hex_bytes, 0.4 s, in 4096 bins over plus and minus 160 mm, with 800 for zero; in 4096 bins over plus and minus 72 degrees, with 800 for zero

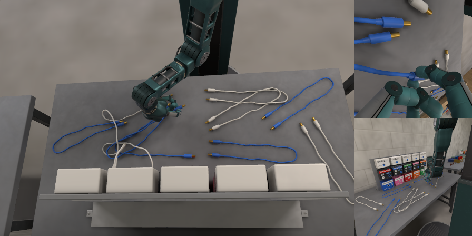R -117 970 373, 54 80 25, 72 -60 34, 21, tips 0 29 106, 12 7 153, -11 7 152. Base. Camera 1799, -11 94 32, 99 11 0

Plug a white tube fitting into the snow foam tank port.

8906AF9F680083D7ABF60800800800800800800800800800800800800
